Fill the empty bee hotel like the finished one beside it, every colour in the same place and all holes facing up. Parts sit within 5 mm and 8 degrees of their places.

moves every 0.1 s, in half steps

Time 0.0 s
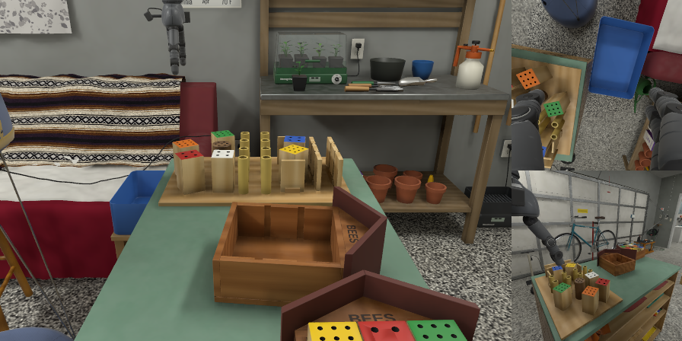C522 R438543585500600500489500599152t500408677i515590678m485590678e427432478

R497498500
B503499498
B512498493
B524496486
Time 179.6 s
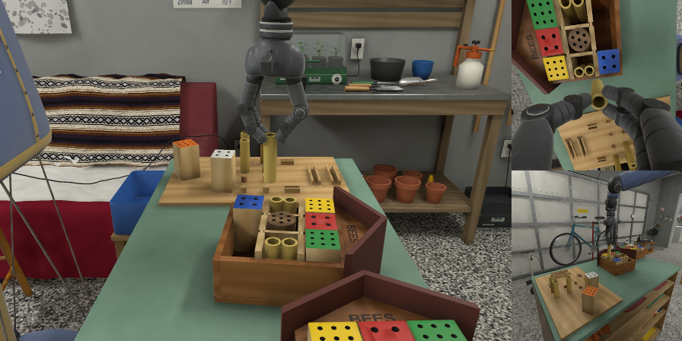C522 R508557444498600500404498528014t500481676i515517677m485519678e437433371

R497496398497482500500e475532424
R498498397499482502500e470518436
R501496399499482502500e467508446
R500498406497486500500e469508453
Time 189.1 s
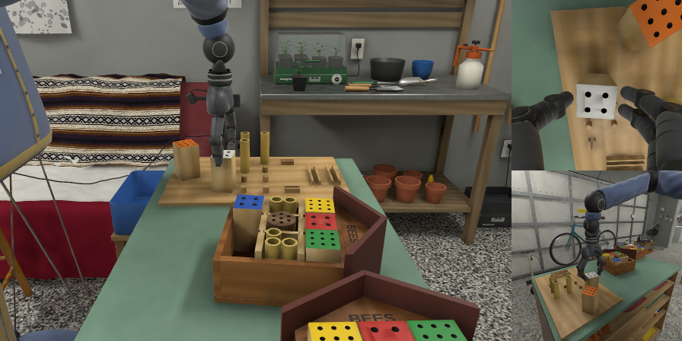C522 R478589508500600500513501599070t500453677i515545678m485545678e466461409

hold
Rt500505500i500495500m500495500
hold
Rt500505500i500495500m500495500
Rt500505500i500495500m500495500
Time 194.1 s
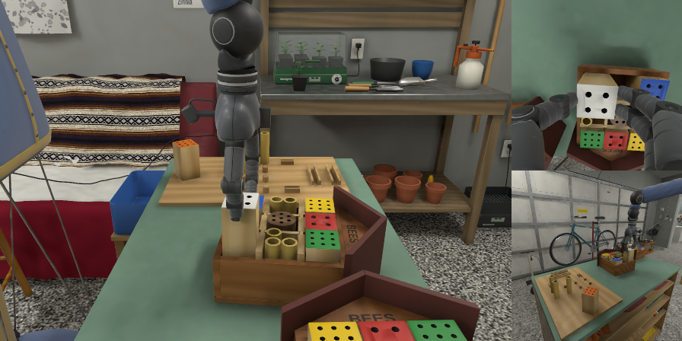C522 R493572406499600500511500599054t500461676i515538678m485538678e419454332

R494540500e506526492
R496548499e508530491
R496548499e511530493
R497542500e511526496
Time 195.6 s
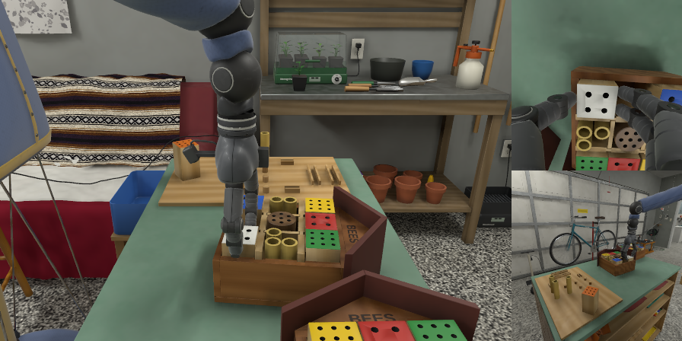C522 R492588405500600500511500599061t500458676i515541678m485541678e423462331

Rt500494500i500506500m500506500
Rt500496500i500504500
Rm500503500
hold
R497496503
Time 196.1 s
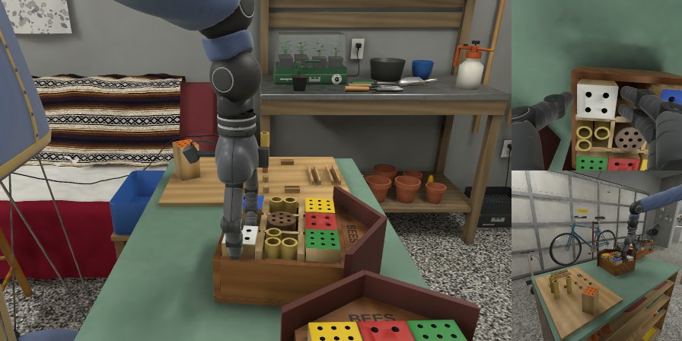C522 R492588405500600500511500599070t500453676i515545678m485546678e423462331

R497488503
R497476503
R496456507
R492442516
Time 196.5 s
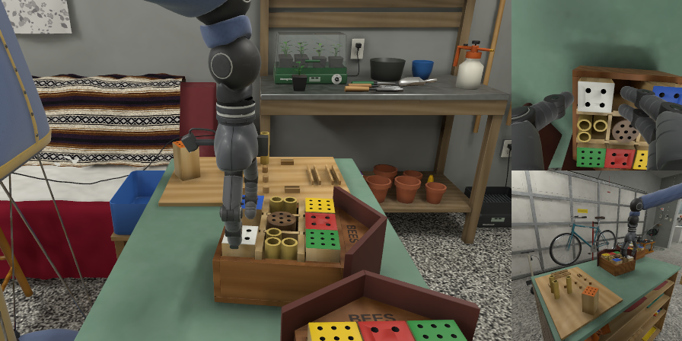C522 R492583406500600500511500599070t500453676i515545678m485546678e421460331

R483442546500498500500e501470517
R474452575500494500500e516466531
R467472592499488502500e531476541
R466488597499486502500e538486545
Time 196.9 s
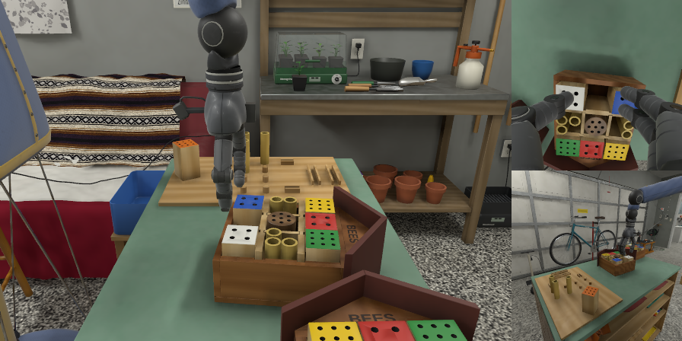C522 R486574422500600500505500600070t500453676i515545678m485546678e424453338

R465498598502484501500e540488549
R465498598502484501500e540488552
R463498600500484500500e542490556
R462496601500484500500e544490560
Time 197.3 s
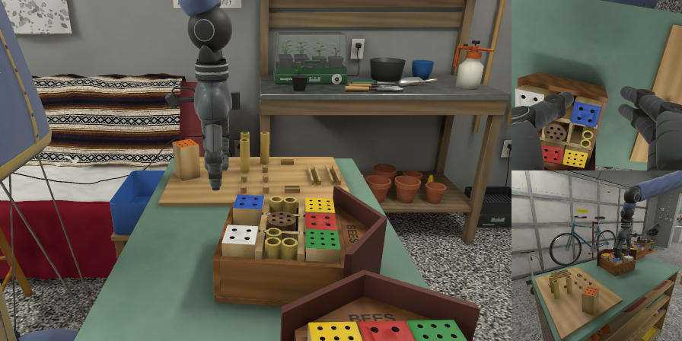C522 R480574441500600500494500600070t500453676i515545678m485546678e434449351

R463496600502484501500e541490563
R463498600502484501500e541492566
R465500598502482501500e540494570
R466496600502482501500e539494572
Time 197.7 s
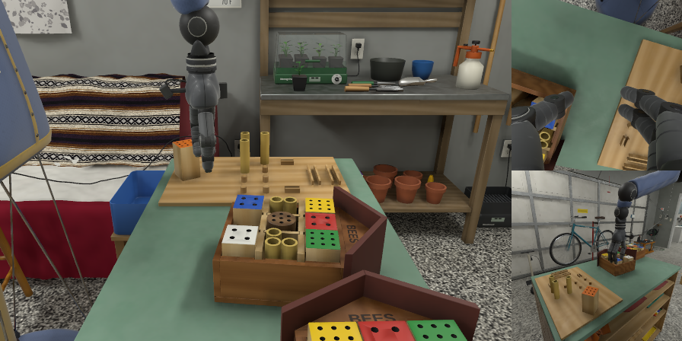C522 R472574465499600499480500598070t500453676i515545678m485546678e443445367

R463498600500484500500e538496576
R463498600500484500500e537496581
R463498600502484501500e533496579
R465496598502484501500e530496583
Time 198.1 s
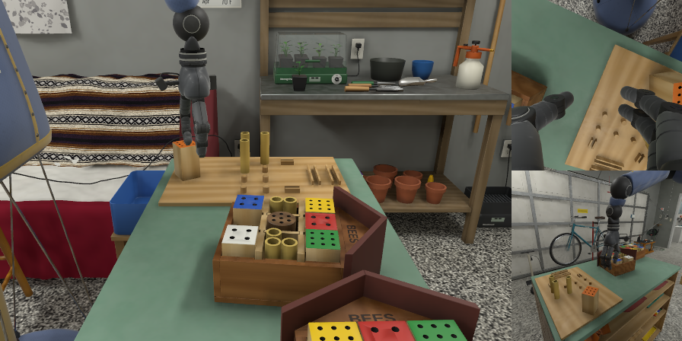C522 R465574486499600499468501595070t500453676i515545678m485546678e451443386

R463498600500484500500e529498587
R465498601501484498500e525500589
R465498601503484500500e520500588
R465498598502484501500e518500588
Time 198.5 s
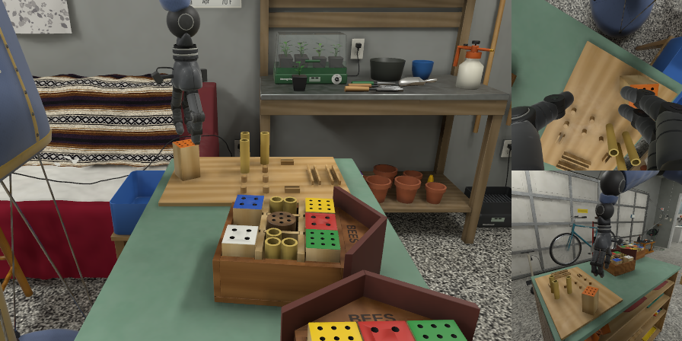C522 R457574508500600499457501590070t500453676i515545678m485546678e456441407

R463502597500484500500e517506592
R466508594500488500500e514510590
R472516581500492500500
R478524560
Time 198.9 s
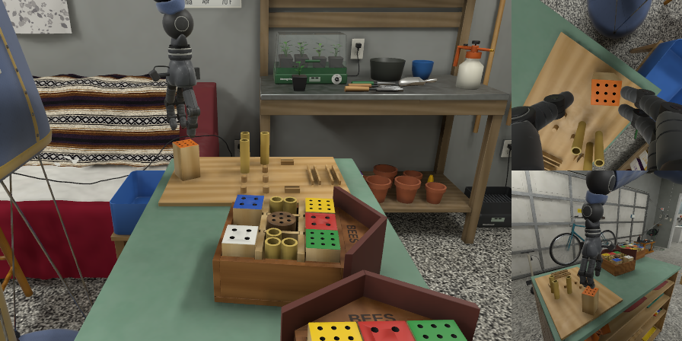C522 R451577526499600498450501587070t500453676i515545678m485546678e459442428

R487526534503498500500
R494522513
R497510503
hold
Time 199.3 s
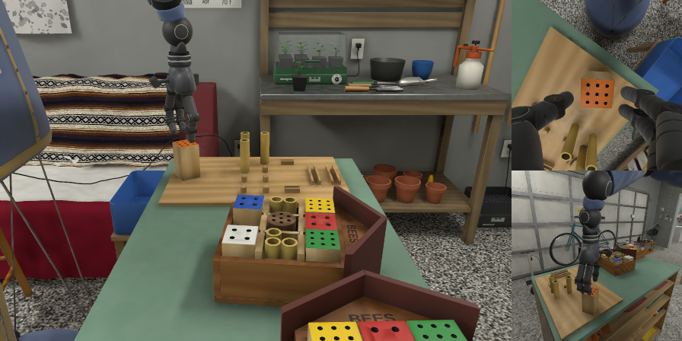C522 R450581529499600499449500586070t500453676i515545678m485546678e461446432

hold
hold
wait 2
R499500502
hold
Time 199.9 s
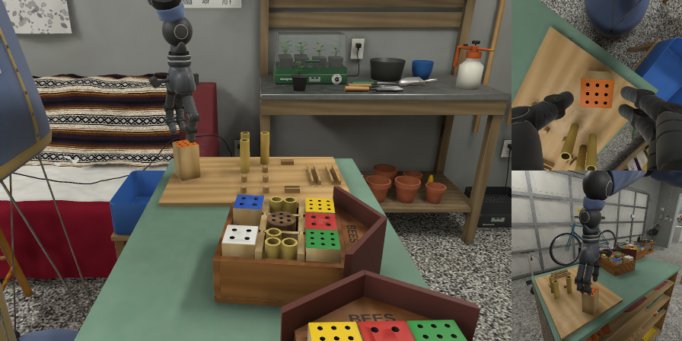C522 R450581529499600500449500586070t500453676i515545678m485546678e461446432

hold
hold
R496506502
R496514502
R497524500
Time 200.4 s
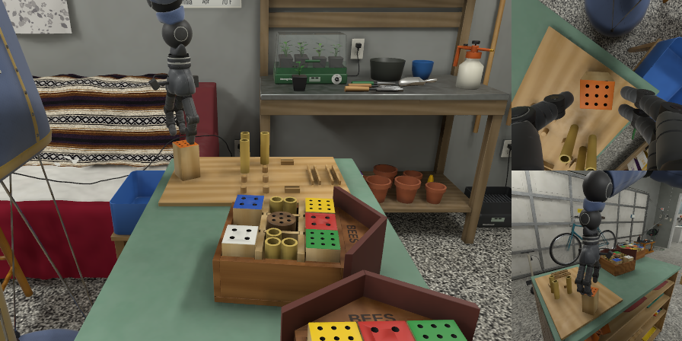C522 R450582529499600500449500586070t500453676i515545678m485546678e462448432

R499528502e509518508
R499524502
R497516503
R496508502
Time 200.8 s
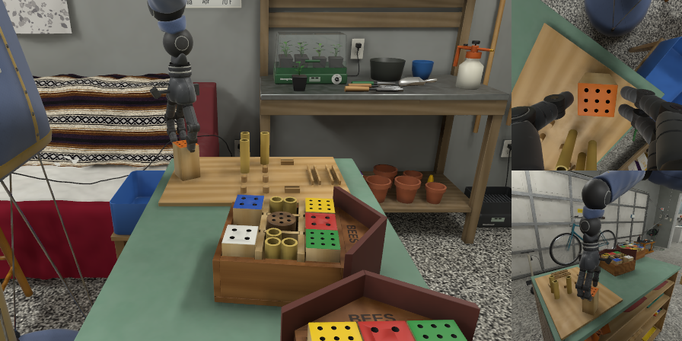C522 R450588529499600499449500586070t500453676i515545678m485546678e463451434

hold
R499498502
hold
Rt500504500i500496500m500496500
Rt500505500i500495500m500495500
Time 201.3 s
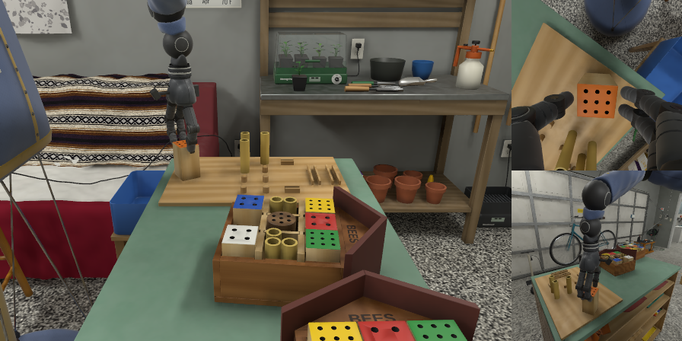C522 R450588529499600500449500586069t500454676i515545678m485545678e464451434

Rt500505500m500495500
Rt500505500i500495500m500495500
Rt500505500i500495500m500495500
Rt500500501i500500501m500499500
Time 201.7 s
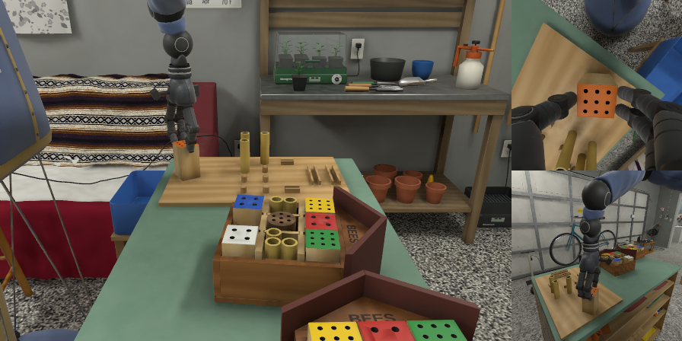C522 R450588529499600500449500586058t500459677i515540678m485540678e464451434

Rt500512498i500492499m500491499
Rt500525493i500482496m500482496
Rt500532489i500475493m500475493
R499488502t500528491i500478494m500478494
R499476502t500527492i500477495m500477495
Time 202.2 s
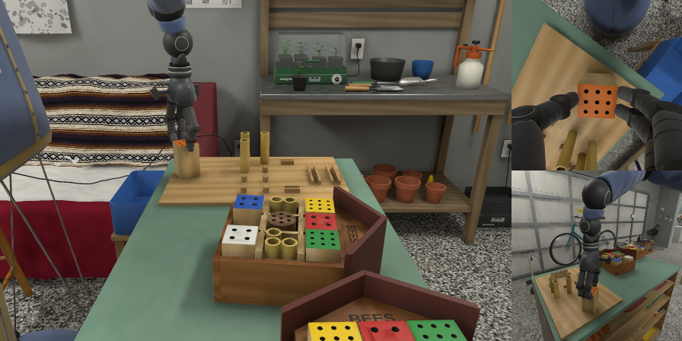C522 R450587529499600500449500586054t500462676i515538678m485539678e463451434

R497454500t500524493i500479495m500479495
R497434500t500523494i500480496m500480496e480460483
R501414493500504500500t500522494i500481496m500481496e472446471
R504404483500506500500t500521494i500482496m500482496e469444459
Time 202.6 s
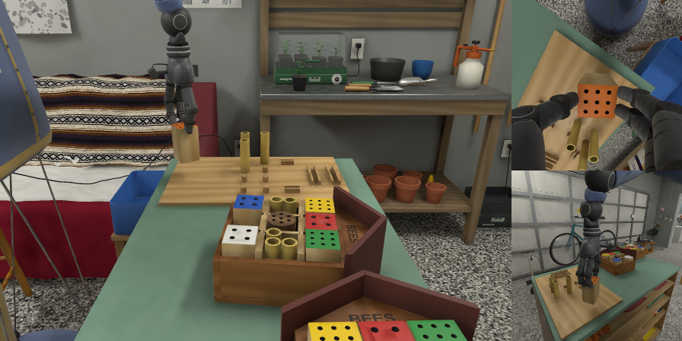C522 R450572528500600500451500587054t500462676i515539678m485539678e459442430

R514408462500510500500e470452439
R522422443499514502500t500520495i500483496m500483496e472462424
R532446425499518502500e475478414
R535466415500518500500e479492407
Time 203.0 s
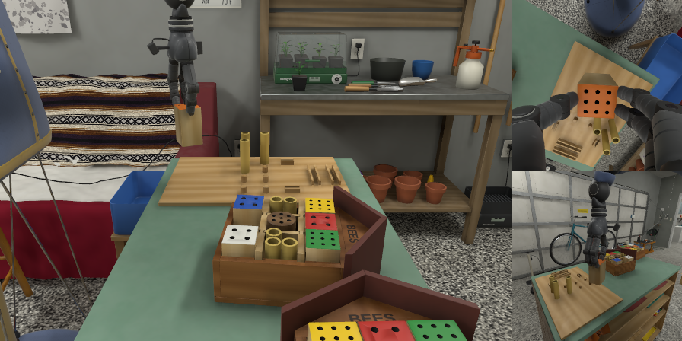C522 R455558516499600500459500591055t500462676i515539678m485539678e453433413

R537482409498518499500e482502406
R537492406497518500500e484508411
R537498406497518500500e482510409
R537498406498518499500e478512411
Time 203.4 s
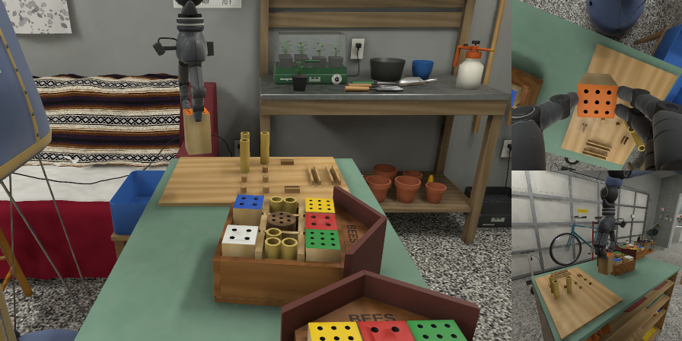C522 R464557495499600500472500596055t500462676i515539678m485539678e448434393

R537498406498518499500e475514411
R537496406500516500500e471514416
R537496406500516500500e470514420
R537496406498518499500e471516423
